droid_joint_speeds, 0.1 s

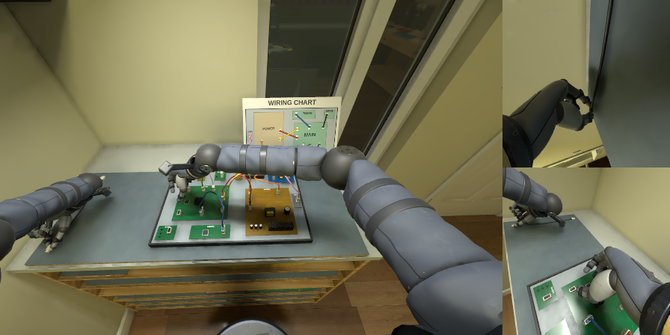R joints 76 5 -92 79 66 -42 53, 523 191 131, -23 33 -91, 82 58 0, 17, tips 15 24 124, 15 69 125, 6 43 74, -10 41 66, -21 39 60. L joints 69 43 -107 42 56 -99 70, 445 594 30, -78 14 -61, -17 -99 -1, 1, tips 14 -36 124, 22 -61 127, 6 -43 72, -10 -40 63, -21 -39 57. Torso joints 794. Base. Camera 128 -10 627, 70 -8 -71, -11 -99 0

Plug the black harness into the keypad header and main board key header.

[0.01, 0.04, 0.01, 0.06, -0.01, 0.00, 0.02, 0.82, 0.000, 0.000, 0.000, 0.000, 0.000, 0.000, 0.000, 0.000, 0.000, 0.000, 0.000, 0.000, 0.000, 0.000, 0.000, 0.29, 0.19, -0.18, 0.40, 0.09, 0.00, 0.10, 1.00, 0.000, 0.000, 0.000, 0.000, 0.000, 0.000, 0.000, 0.000, -0.010, 0.000, 0.000, 0.000, 0.003, -0.005, -0.016, -0.006, -0.001, 0.000, -0.01]
